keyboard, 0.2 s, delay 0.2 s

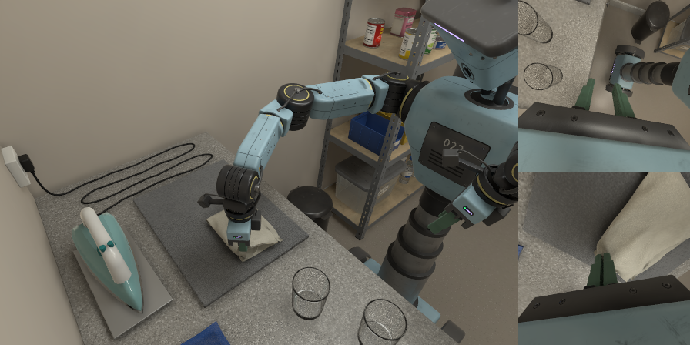R -40 646 490, 2 100 3, 7 -3 100, 2. L 362 489 427, -22 94 26, 77 0 64, 33. Camera 706, 0 64 76, 100 0 0

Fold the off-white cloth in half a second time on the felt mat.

R> d1 s1
